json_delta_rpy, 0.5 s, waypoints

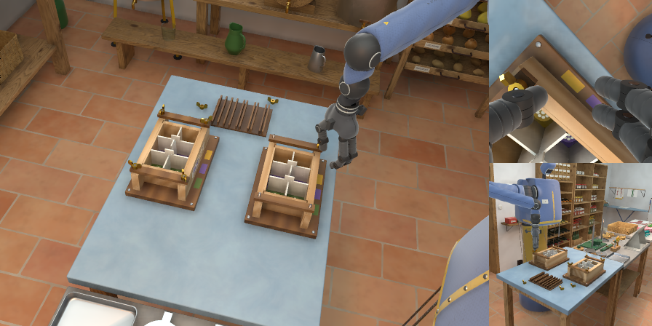R 527 -388 109, 0 0 -100, -84 54 0, 45, tips 0 -34 176, 15 33 178, -15 34 178. Base. Camera 413 602 1108, 24 -62 -75, -89 -45 9

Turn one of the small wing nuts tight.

{"arm": {"position": {"x": 28.2, "y": -31.2, "z": -0.2}, "rotation": {"roll": 0.1, "pitch": 0.2, "yaw": 10.1}, "grip": 0.30, "thumb": {"thumb_x": 0.0, "thumb_y": -0.8, "thumb_z": 0.4}, "index": {"index_x": 0.0, "index_y": 0.3, "index_z": 0.0}, "middle": {"middle_x": 0.0, "middle_y": 0.1, "middle_z": -0.1}}, "base": {"forward": 0.0, "left": 0.1, "turn_left": 0.0}}
